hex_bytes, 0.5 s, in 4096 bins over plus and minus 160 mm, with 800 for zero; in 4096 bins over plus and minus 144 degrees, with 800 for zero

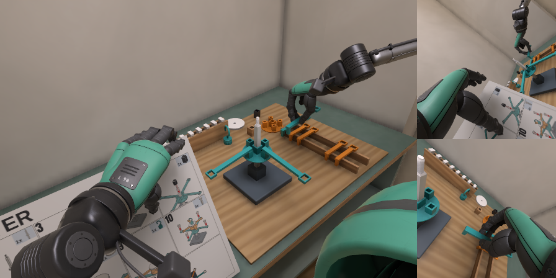R 218 410 653, -3 100 9, -58 -10 81, 6, tips 15 36 124, 25 57 126, 6 58 125, -10 41 57, -22 41 51. L -99 298 334, 1 74 67, -38 62 -68, 96, tips 15 12 123, 21 -106 124, 4 -106 125, -13 -107 122, -28 -104 102. Base. Camera 565, -5 57 82, 100 9 0

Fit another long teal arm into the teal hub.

BC78446AD7F97F3801FFF8008008008008008008008008007F58127F1800800800800800800800800800000800800800800800800800800800800800800800800800800800800
